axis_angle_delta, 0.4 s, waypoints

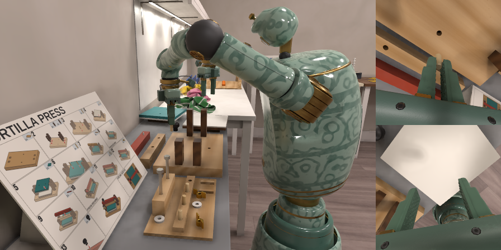R 390 -278 181, 1 0 -100, -58 -81 0, 56. L 503 60 133, -1 1 -100, -39 92 1, 9. Base. Camera 318 975 397, 13 -95 -29, -99 -13 -1

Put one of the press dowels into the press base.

right position: 0.0 0.0 0.0
left position: -2.3 -1.2 -5.1; rotation: -0.02 0.00 1.00 17.2; gripper: 0.0
base: 0.0 0.0 -0.1
